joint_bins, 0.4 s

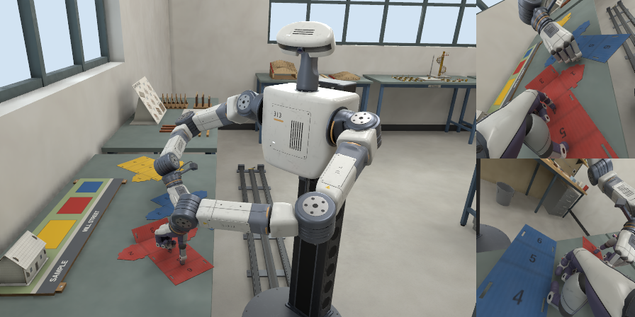R joints 24 67 -48 116 94 -55 -56, 380 -222 -5, 1 4 -100, 8 100 4, 4, tips 17 34 106, 18 61 107, 6 43 74, -10 40 66, -21 39 60. L joints 65 14 -79 74 91 -59 -46, 532 -75 15, 1 0 -100, 11 99 0, 46, tips 12 -5 123, 15 -89 124, 6 -43 75, -10 -40 66, -21 -39 60. Torso joints 692. Base. Camera 1036 708 673, -65 -67 -36, -73 69 2

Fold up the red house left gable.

136 113 123 139 106 124 158 11 128 128 128 128 128 128 128 128 128 128 128 128 128 128 128 128 128 128 128 128 128 128 137 128 128 128 128 128 128 128 128 128 128 128 128 128 128 128 128 128 128 128
